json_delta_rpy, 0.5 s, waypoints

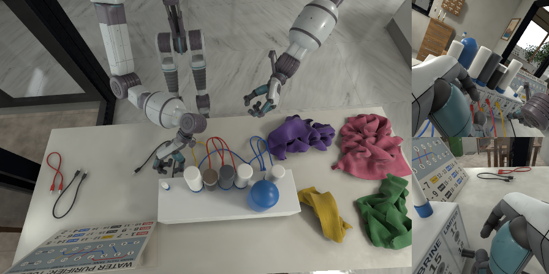R 681 -53 67, 59 -3 -80, -3 -100 1, 11, tips 23 36 133, 26 81 136, 9 54 89. L 482 286 220, 25 -87 -42, -96 -18 -19, 11, tips 24 -36 133, 26 -81 135, 9 -55 93. Base. Camera 952 131 970, -43 -2 -90, 6 100 -5

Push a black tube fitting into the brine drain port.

{"right": {"position": {"x": -40.8, "y": -62.1, "z": 28.5}, "rotation": {"roll": -1.3, "pitch": -5.2, "yaw": 19.4}, "grip": 0.10, "thumb": {"thumb_x": 1.5, "thumb_y": 0.0, "thumb_z": 0.1}, "index": {"index_x": 0.1, "index_y": -0.3, "index_z": 0.2}, "middle": {"middle_x": 0.0, "middle_y": 0.8, "middle_z": 4.0}}, "left": {"position": {"x": 11.3, "y": -109.4, "z": -1.2}, "rotation": {"roll": 1.3, "pitch": 0.5, "yaw": 6.2}, "thumb": {"thumb_x": 0.0, "thumb_y": 0.1, "thumb_z": 0.0}, "index": {"index_x": -0.4, "index_y": 0.1, "index_z": 0.0}, "middle": {"middle_x": 0.0, "middle_y": 0.0, "middle_z": 0.1}}}
